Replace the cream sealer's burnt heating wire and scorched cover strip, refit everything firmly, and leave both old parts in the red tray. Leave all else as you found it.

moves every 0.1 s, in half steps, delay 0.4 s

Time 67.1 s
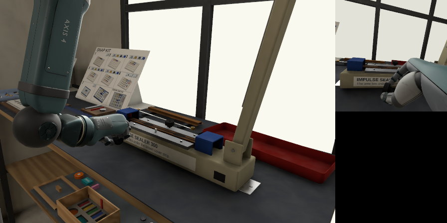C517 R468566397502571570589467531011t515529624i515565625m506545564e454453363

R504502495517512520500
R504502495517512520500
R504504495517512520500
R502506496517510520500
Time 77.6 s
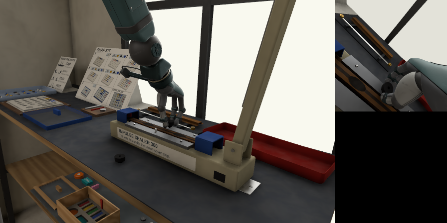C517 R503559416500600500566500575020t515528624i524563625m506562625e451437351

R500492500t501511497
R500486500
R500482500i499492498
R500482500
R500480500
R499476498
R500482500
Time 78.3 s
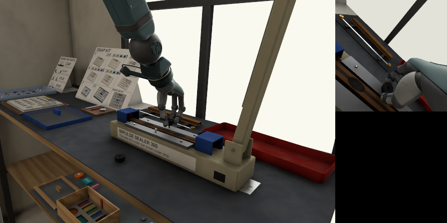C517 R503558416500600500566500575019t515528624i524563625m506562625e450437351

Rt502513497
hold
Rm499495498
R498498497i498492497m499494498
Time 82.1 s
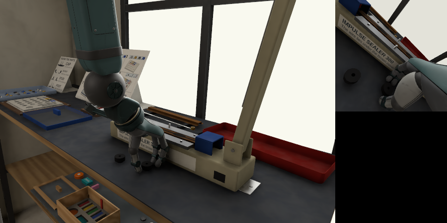C517 R489576383500600500573500568037t515521624i524573625m506573625e456438347

R500422500
R500424500
R500438500
R500456500
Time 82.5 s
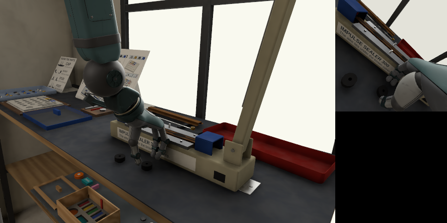C517 R489569383500600500573500568037t515521624i524573625m507573625e452432343

R500478500
hold
hold
hold
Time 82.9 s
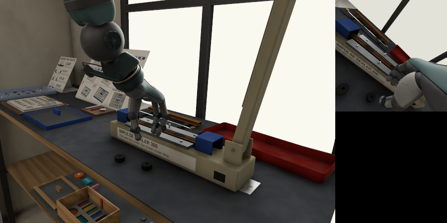C517 R489554383500600500573500568037t515521624i524573625m507573625e442422334

Rt500497501i500505501m500502501
Rt500487502i499516502m499511502
Rt500476501i498524501m498522502
Rt500472499i497524499m498528500
Rt500479497i498518496m498523498
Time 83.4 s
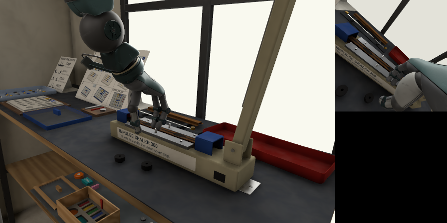C517 R489551383500600500573500568037t515521624i524573625m507573625e440421332

hold
hold
hold
hold
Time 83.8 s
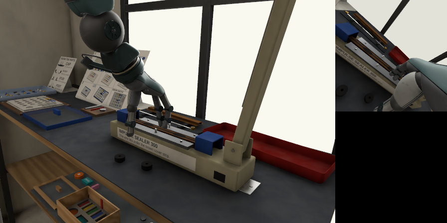C517 R489551383500600500573500568089t515495625i522600626m505597627e440421332

R500490504494492499500t500506501i500499500m500496500
R501482509486480497500t500517501i500491500m500487500
R500486514472460494500
R500496519464444492500t500513500i500494499m500488500
R498500523459432491500t500513500i500493499m500488500
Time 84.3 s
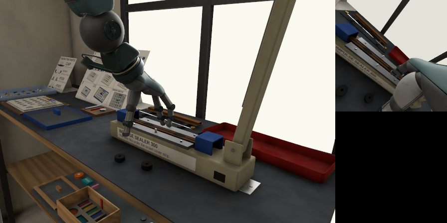C517 R489551383500600500573500568096t515488623i521602625m504606625e440421332

R497500525457426492500t500515500i500490499m500488500
R496500524458422494500t500514500i500489500m500488500
R495502522460420497500t500511500i500488500m500488500
R497502521461418499500t500509500i500488500m500488500
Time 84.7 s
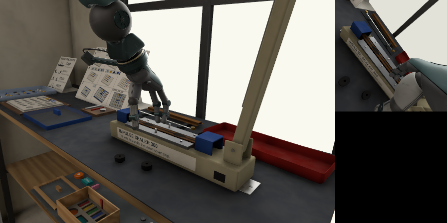C517 R489549385507598483553511584073t515505624i521592626m504593625e439420333

R497502521465418501500t500503500i500488500m500489500
R497502518468418502500t500502500i500495500m500495500
R497502518470416505500t500502500i500495500m500497500
R499500517470416510500t501503500i500498500
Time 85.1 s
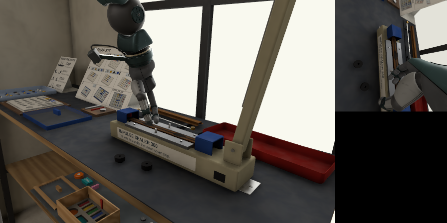C517 R490548389527589463502538592044t515520624i521580625m504578625e440423339

R501500516473416513500t500502500i500498500
R501500516476416515500t501505499i500496499m500498499
R503500515479414519500t500499500i500499500m500499500
R504498514481414522500t500499500
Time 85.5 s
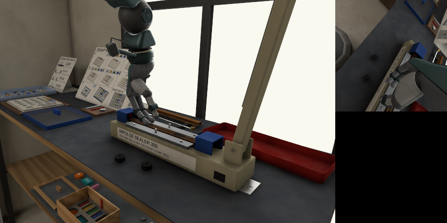C517 R490548393549580466451558565030t515525624i521570625m504569625e442428345

R505498516483416525500
R506498517485418529500
R506500517488420534500
R508510516493426533500
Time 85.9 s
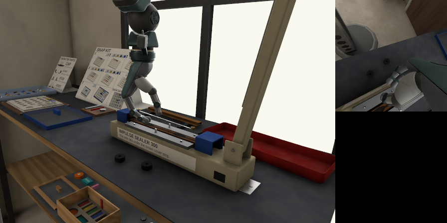C517 R491548397556581485419558512023t515528624i521566625m504567625e444433351

R507524515496438531500
R504534509497464518500
R499536506500488507500
R498524501500498500500
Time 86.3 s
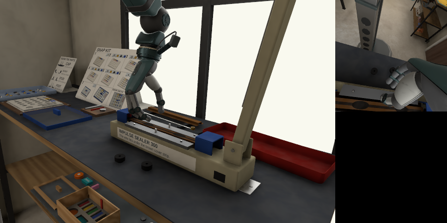C517 R491548401540591506419538455025t515526624i521567625m504567625e448440356

hold
hold
hold
R499508498
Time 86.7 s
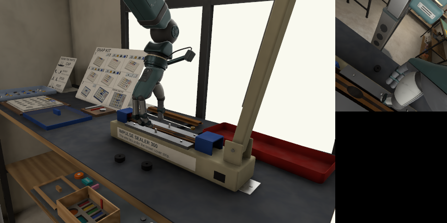C517 R492555404523596513431526432025t515526624i521567625m504567625e452448360

R499518498
R500522500
R500522500
R499518498
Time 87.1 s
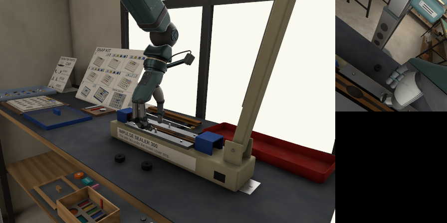C517 R492556404523596513431526432025t515526624i521567625m504567625e452448360

R499514498
R500512500
R500512500
R500508500
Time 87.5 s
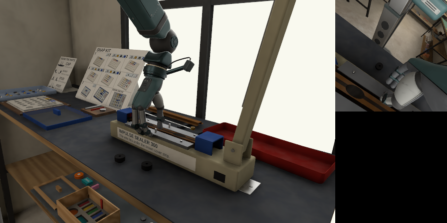C517 R492561403523596513431526432025t515526624i521567625m504567625e453450361

hold
hold
R503506505
R506506506
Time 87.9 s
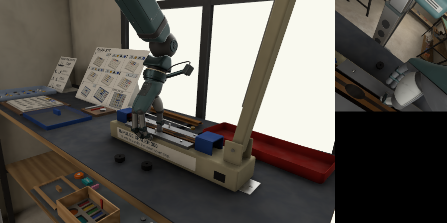C517 R492563403523596513431526432026t515526624i521567625m504567625e454451362

R505506504
Rt499498501
R499506498
R497504495
R498502497t499497501
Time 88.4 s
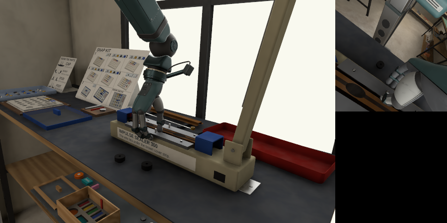C517 R492563404524596514431526432024t516528624i521567625m504567625e454452362

R499500498
R500500500
hold
hold
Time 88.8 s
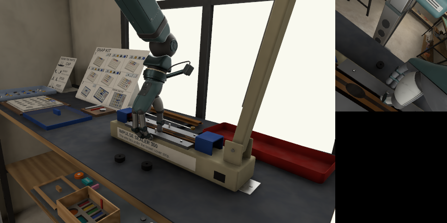C517 R492563404524596514431527432025t515527624i521567625m504567625e454451362

Rt499505500i500495500m500495500
Rt500506500
Rt500506500i500495500m500495500
Rt500507499i500495500
Rt500508499i500495500m500500499
Rt500503499i500494500
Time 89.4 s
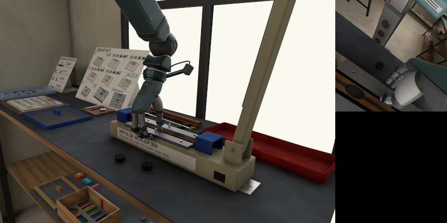C517 R491562403523596513431526432025t515526625i521566625m504566625e454451362

Ri500494500
Rt500507498i500497499m500498500
Rt501512497i500495498m500497500
Rt501517495i500493496m500496499
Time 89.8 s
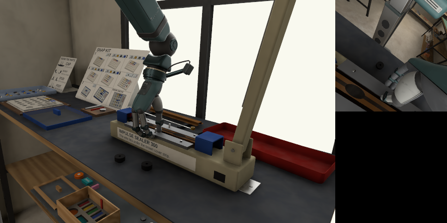C517 R491562403523596513431526432018t515529625i521560626m504563626e454451362

Rt501515496
Rm500495498
hold
hold
R500500500
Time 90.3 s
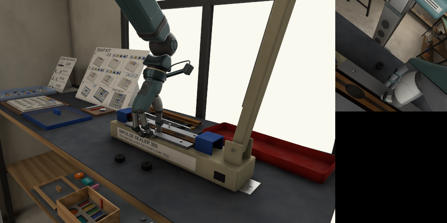C517 R491562403523596513431526432015t515530625i521558626m504563625e454451362

R501498502
R501496502
R500494500
R500494500
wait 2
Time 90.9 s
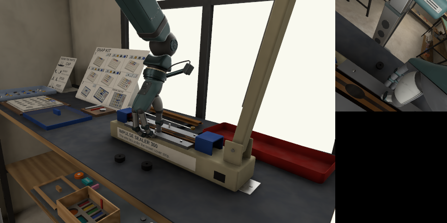C517 R492562404523596513431526432015t515530625i522557625m504563625e454451362

hold
R501498502m500499500
R502498503
hold
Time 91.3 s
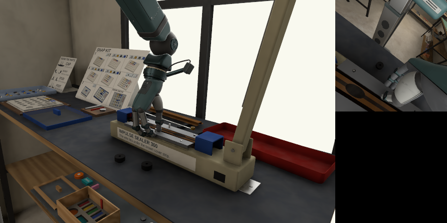C517 R492562404523596513431526432013t515531625i522558625m504561624e453451362

R501496502
hold
R500494500
R500492500
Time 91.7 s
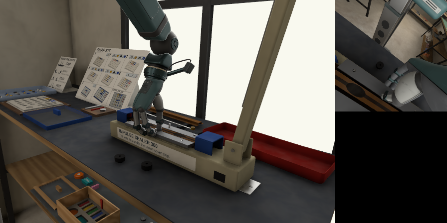C517 R492561404523596513431526432013t516532625i522558625m504561625e454451362

R499492498
R498492497
R496492498
R497492499
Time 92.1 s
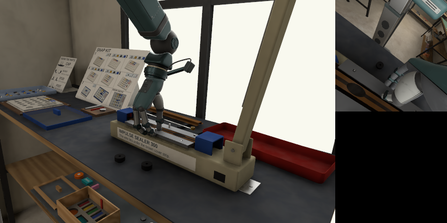C517 R492561404523596513431526432013t516532625i522559625m504561625e454451362

R497492499
R500494500
hold
hold
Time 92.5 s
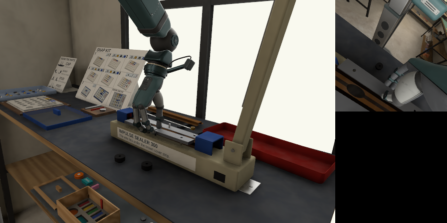C517 R492559404523596513431526432013t515532625i522559625m504561625e453450361

hold
R499496498
R499494498
R500494500
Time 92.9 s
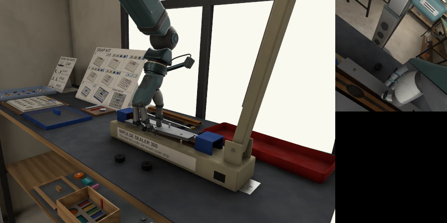C517 R492558404523596513431526432013t515532625i522559625m504562625e453449361

hold
hold
hold
R499498498
R498498497
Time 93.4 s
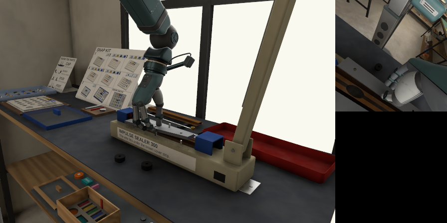C517 R492557404523596513431526432013t515532625i522559625m504562625e453449361

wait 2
R501502497
R499504498
R499506498
R499506498
R499506498
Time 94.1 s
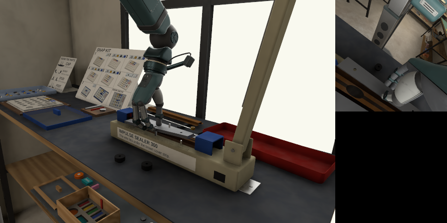C517 R492557404523596513431526432013t515532625i522559625m504561625e453449361

R499504498
hold
hold
R497502499
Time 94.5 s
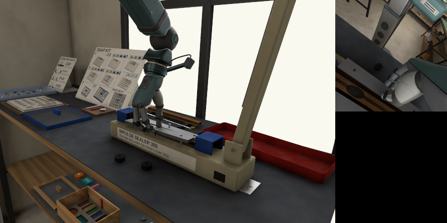C517 R492559403523596513431526432013t515532625i522559625m504561625e453449361

R497506499
R498508501
R500506500
R500506500
R497506499
